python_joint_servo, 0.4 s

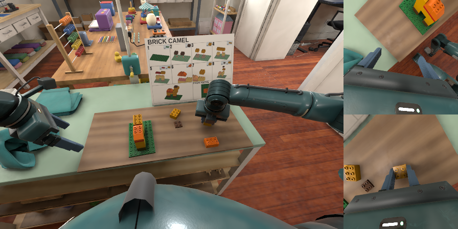R joints 70 50 -84 112 55 -85 88, 471 -229 759, 30 -14 -94, -41 -91 0, 31. L joints 68 71 -63 127 89 -79 -1, 395 232 870, 20 -28 -94, -82 -57 0, 100. Torso joints 278. Base. Camera 109 -14 1207, 68 -12 -72, -17 -99 0
right.servo_j([1.217, 0.880, -1.466, 1.963, 0.958, -1.482, 1.535])
right.gripper.move(0.031)
left.servo_j([1.193, 1.243, -1.101, 2.209, 1.546, -1.383, -0.025])
left.gripper.move(0.100)
torso.move(0.278)
base.move(0.000, 0.000, 0.000)

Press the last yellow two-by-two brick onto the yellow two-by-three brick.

right.servo_j([1.316, 0.692, -1.449, 1.949, 1.034, -1.592, 1.541])
right.gripper.move(0.001)
left.servo_j([1.196, 1.243, -1.099, 2.209, 1.550, -1.386, -0.026])
torso.move(0.277)
